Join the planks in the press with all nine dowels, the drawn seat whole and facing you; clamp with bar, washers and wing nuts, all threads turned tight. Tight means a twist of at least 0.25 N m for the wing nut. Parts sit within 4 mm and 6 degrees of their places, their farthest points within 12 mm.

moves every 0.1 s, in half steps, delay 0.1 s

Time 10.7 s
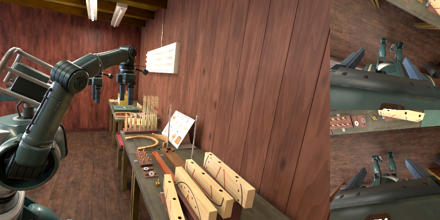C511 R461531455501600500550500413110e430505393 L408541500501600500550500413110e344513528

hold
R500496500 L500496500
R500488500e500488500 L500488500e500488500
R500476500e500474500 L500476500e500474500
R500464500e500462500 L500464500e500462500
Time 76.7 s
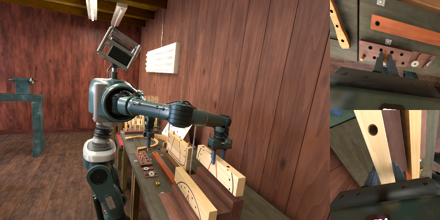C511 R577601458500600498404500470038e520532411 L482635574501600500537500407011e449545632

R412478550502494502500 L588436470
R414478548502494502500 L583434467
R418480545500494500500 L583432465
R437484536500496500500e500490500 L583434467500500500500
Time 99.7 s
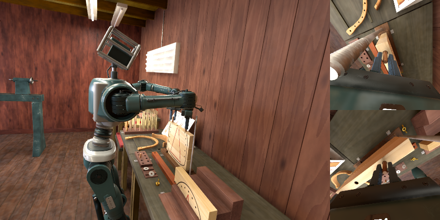C511 R547582544500600499493499400018e532525470 L525581598500600500597500477018e457523628

R498478500 L500478500
hold
hold
R500500500500500500482 L500500500500500500482
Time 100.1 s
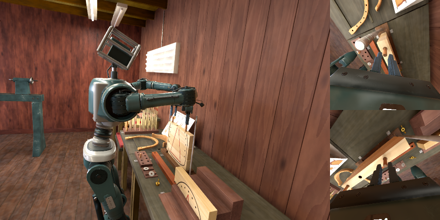C511 R547576544500600499493499400018e532522470 L525574598500600500597500477018e457521628

hold
hold
hold
hold
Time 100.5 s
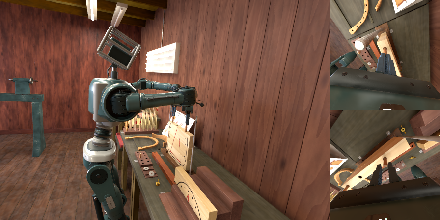C511 R547576544500600499493499400018e532522470 L525574598500600500597500477000e457521628

hold
hold
hold
R500502500 L498504500
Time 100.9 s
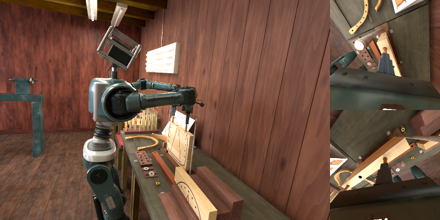C511 R547576544500600499493499400000e532522470 L525574598500600500597500477000e457521628

R502506500 L498520500
R502510500 L498538500
L498544500
R502506502 L496554500
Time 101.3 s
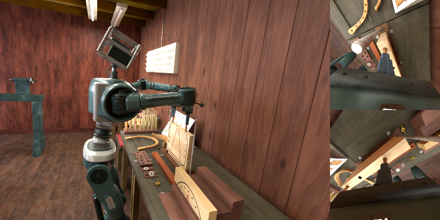C511 R547577544500600499493499400000e532522470 L525576598501600500597499477000e456522628

R504508504 L496564502
R504510504498500500500 L496562504498500504500
R504518504 L496556502
R504528502 L496548502
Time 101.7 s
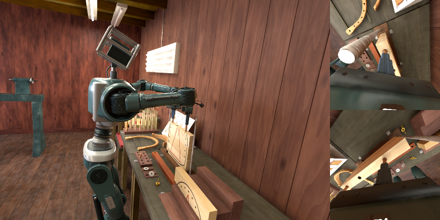C511 R547577543500600499493499400000e532522471 L525580598502600501597498477000e456524629

R504540500 L498534502
R502550500 L500520502e502496498
R502558500 L502512502e502496498
R500556498 L502508502
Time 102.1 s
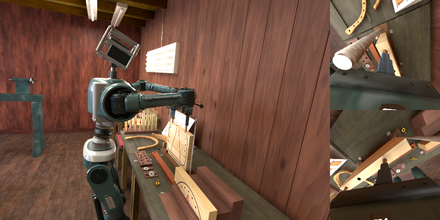C511 R547579543501600500493500400000e532524470 L525581598502600500597499477000e456523628

R500550498 L502506502
R500544498
R500544498 L504506502
hold
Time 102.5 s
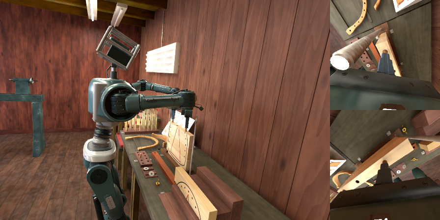C511 R547582543501600500493500400000e532525470 L525581598501600500597499477000e457523628

hold
R500516500 L502496502
R500490500498500502540 L500486498500500500522
R495476490498504502540 L495478486500502500500
R488468475500510500540 L481480469500506500500
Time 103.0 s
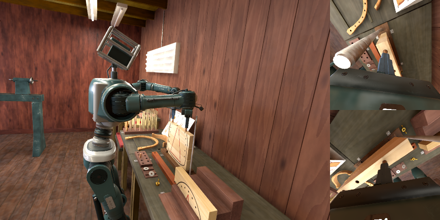C511 R547582544500600499493499400001e532525470 L525580598500600500597500477001e456523628

R478480450500520500540 L457504462500514500500
R472496428500530500500 L434534461500524500500
R471510416500536500500 L423552464498530500500
R475518416500538500500 L421558463498532500500
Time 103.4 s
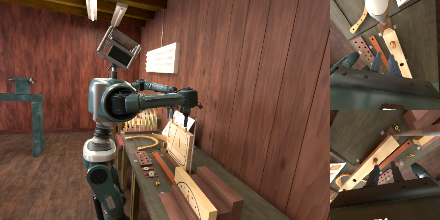C511 R543578534500600499480499402037e533522460 L517581591500600501594500467022e453523630

R485530415500538502500e495504416 L425564464500530500500e473522514
R493540416500538502500 L431570466500530500500e477518512
R499544418500538500500 L437576467500532500500e487526507
R499546420498536500500 L441580469498532502500
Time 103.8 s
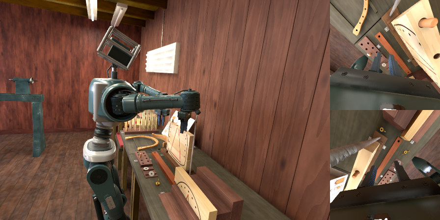C511 R540583516500600499454500411050e532523442 L501594584501600500585499447022e446527634

R499546422498536502500 L447580470498530502500
R499548420500536502500 L445584471500530500500
R499546420500536500500 L445584469500532500500
R499546422500536500500 L447582470500532500500
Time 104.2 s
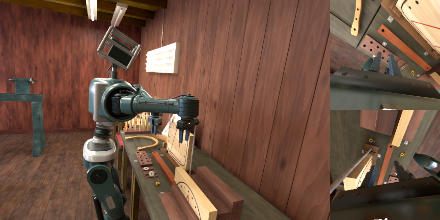C511 R539593499500600499431499427050e528528426 L489611577500600500570500429022e445535635

R501546422500538500500 L449584470500530500500
R501546420500538500500 L447584470498530500500e513542489
R501544422500536500500 L449580472498530500500
R500542426500532500500 L452574474500528500500
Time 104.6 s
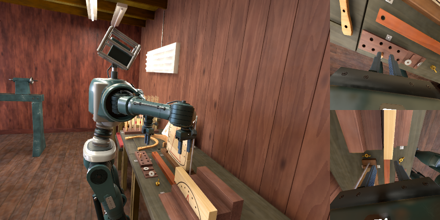C511 R539603482500600499414500449050e520532411 L478629571500600500552500415022e447545633

R499534442498526500500 L462560479500522500500
R499524460498518500500 L475540486500514498500
R500512480500510500500 L487520493
L496506498500502500500
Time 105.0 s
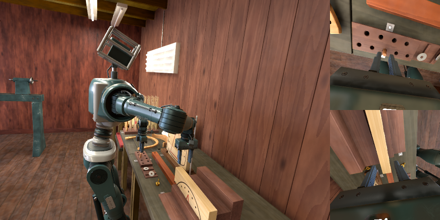C511 R539610469500600499406500466050e513535402 L470642567500600500538500407022e449553630

hold
hold
L500500500
hold
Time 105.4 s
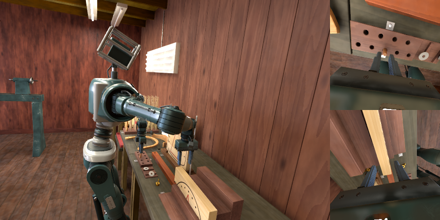C511 R539611468500600499405500468050e512535401 L470643567500600500537500407022e449553630

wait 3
R507502483 L500518500
R513508465 L500534500
R523514442 L500540500
R530518427 L500534500500500500478
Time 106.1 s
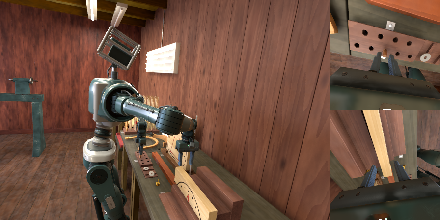C511 R540611466500600499405500468050e510535399 L470645567500600500537500407022e450555629

R532524423498500500500 L498520500
R530530429 L500508500
R526544450e493498493 L500502500
R518554472e504504504
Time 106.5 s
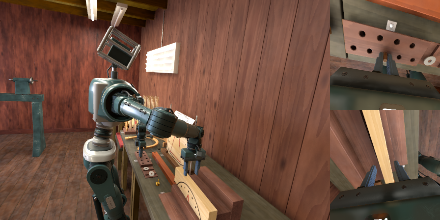C511 R546616450499600499405499468050e504536393 L470651567500600500537500407011e450558628

R511554491e513510511
R504552498
R500544500
R500536500
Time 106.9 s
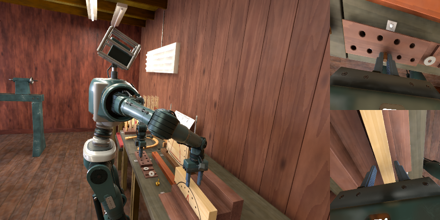C511 R548627446499600499405499467050e506538395 L470651567500600500537500407011e450558628

R500520500
R500506502
hold
R500500500500500500460
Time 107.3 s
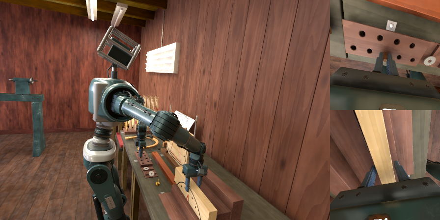C511 R548632446500600498405499468050e507539396 L470651567500600500537500407011e450558628

R500500500500500500460
R500500500500500500460
R500500500502500500462
hold
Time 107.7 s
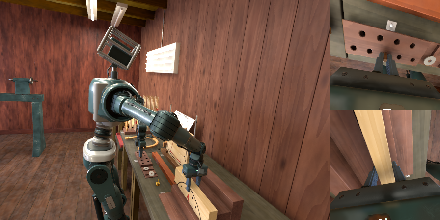C511 R548632446500600498405499467038e507539396 L470651567500600500537500407011e450558628

hold
R497480506 L500480500
R491460511 L502452502
R488430521500500498500 L512420503
R483412532 L524404504
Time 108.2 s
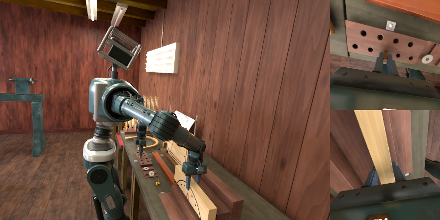C511 R548629447500600499405499467038e506539395 L470646567500600500537500407011e450555629

R490408547500498500500 L543400504e513432509
R497416558500496500500 L559406505e518432504
R504420566500496500500 L567410506e518440498
R504422570500496500500 L569408508
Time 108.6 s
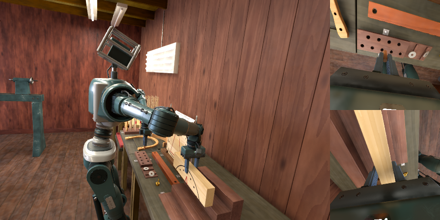C511 R545611456500600499406499467038e506535396 L478626567500600500537500407011e451542632

R504426570500496500500e540470543 L569410508
R504430566500496500500 L569410506
R504444550 L569410506
R503462534 L571412508
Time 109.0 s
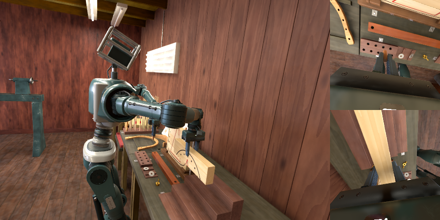C511 R547595470500600498407499464038e515530404 L492606569500600500537500407011e454531630

R501480516 L573416510
L579418513502500500500
L584428517e532464473
L588434521
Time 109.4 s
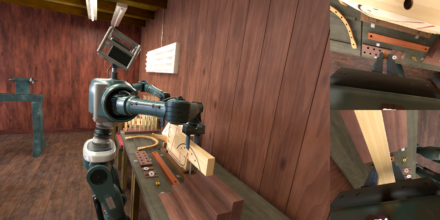C511 R547591475500600499407499464038e517528407 L508588570500600500537500407011e459523627

L592442524
L590452524
L574462522
L550476516
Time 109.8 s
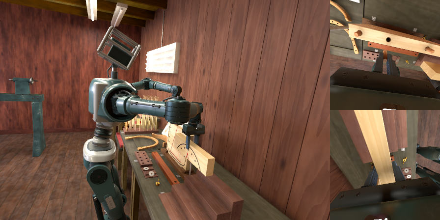C511 R547591475500600499407500464038e517528407 L527575575499600500536500407011e467518620

L525488508
hold
hold
hold
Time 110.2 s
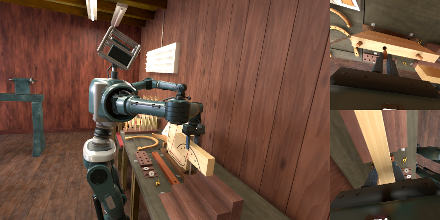C511 R547591475500600499407500464038e517528407 L534571577500600500536500407011e470518616

hold
L498514500
L496530500
L496536500
L496530500
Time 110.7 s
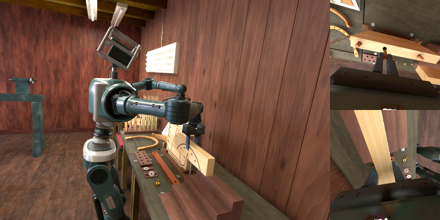C511 R547591475500600499407500464038e517528407 L534573577500600500536500407011e470519617

L498524500
L500520500
L500518500
L500514500
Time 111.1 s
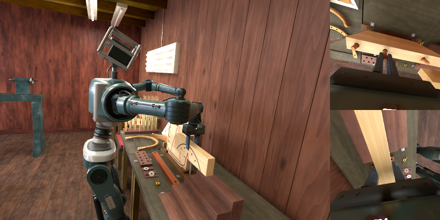C511 R547591475500600499407500464038e517528407 L533580577500600500537500407011e470522617

L498510500
hold
hold
L498516500
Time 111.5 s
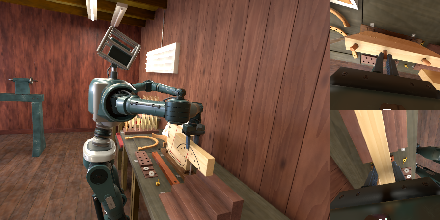C511 R547591475500600499407500464038e517528407 L533580577501600500537500407011e470522618

L498520502500500500510
L498522502500500502507
hold
hold
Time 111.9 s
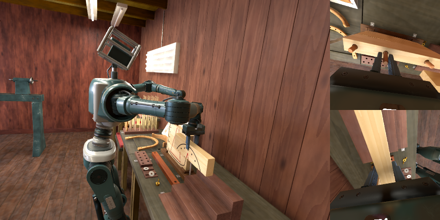C511 R547591475500600499407499464038e517528407 L533584577500600500537500407018e470523618

L498492498
L500464500e500476496
L504440500
L502448498
